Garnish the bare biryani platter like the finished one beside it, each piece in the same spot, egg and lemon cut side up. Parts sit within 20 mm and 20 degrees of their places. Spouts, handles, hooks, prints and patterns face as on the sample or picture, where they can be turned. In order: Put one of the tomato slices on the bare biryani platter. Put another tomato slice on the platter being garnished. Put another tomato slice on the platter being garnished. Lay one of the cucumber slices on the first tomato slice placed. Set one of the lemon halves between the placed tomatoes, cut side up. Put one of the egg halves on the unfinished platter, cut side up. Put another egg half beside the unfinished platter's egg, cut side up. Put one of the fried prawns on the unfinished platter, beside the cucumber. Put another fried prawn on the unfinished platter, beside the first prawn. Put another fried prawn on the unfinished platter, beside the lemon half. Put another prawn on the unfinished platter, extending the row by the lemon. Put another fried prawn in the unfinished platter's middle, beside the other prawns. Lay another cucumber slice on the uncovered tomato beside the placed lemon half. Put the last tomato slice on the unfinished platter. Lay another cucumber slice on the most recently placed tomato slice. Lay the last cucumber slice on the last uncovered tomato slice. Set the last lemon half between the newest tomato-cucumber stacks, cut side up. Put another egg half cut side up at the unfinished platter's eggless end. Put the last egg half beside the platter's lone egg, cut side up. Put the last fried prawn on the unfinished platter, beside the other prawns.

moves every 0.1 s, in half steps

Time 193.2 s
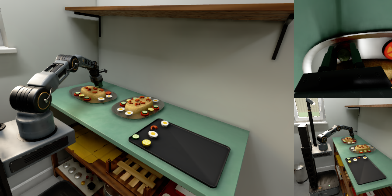C521 R405610584518594529585500447034e389545487

R500510500
R500506500499500498511
hold
R500500500500500500500
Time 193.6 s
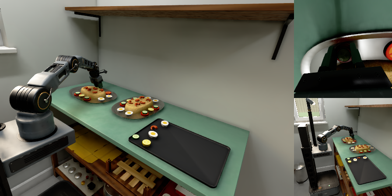C521 R405612584518594529585500447034e389546488

hold
hold
hold
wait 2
R501482497
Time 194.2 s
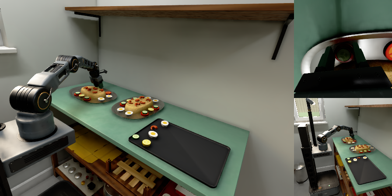C521 R405611584518594529585500447045e389546488

R504462494
R513444475500506500500
R527438451500512500500
R544446425500516500500
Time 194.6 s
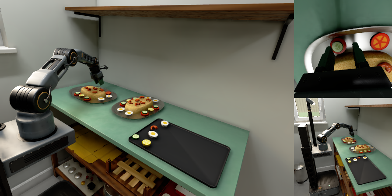C521 R409600578520594528582500443045e389535483

R556464404498520501500
R561482393498522501500
R563492388498526501500
R563498388498528501500
